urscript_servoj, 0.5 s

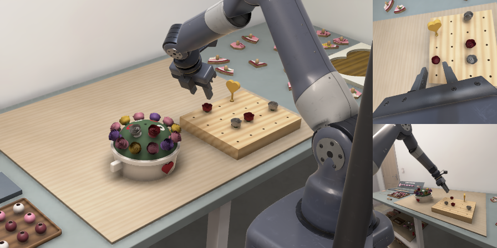R joints 2 49 76 -42 51 99, 607 -137 120, 15 -52 -84, -97 -26 -2, 40. Torso joints 530. Base. Camera -461 935 881, 63 -60 -50, -68 -74 3
servoj([0.0415, 0.8569, 1.3328, -0.7269, 0.8885, 1.7230])
rq_move(162)
set_torso([0.530])
set_base([0.000, 0.000, 0.0000])

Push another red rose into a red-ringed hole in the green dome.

servoj([0.1308, 0.9735, 1.2792, -0.6984, 0.7819, 1.6175])
set_base([0.000, 0.000, -0.0003])
